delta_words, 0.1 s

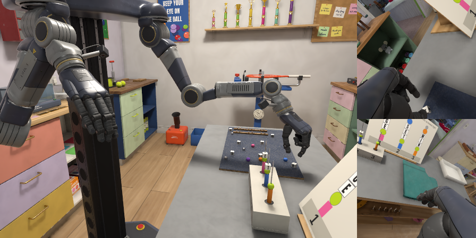R -188 162 500, 0 100 0, 75 0 -66, 96, tips 15 -12 123, 21 106 124, 4 106 125, -13 107 122, -28 104 102. L 402 340 746, -1 100 0, -65 0 76, 13, tips 15 -27 125, 15 -67 126, 7 -44 74, -10 -40 66, -22 -39 59. Base. Camera 412, 0 28 96, 100 2 0

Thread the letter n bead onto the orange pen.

R right 0 tipaway 0 L right 7 down 19 away 8 cw 3 open 1t500500500i499500500m500500500r500500500l500500499 B500500500
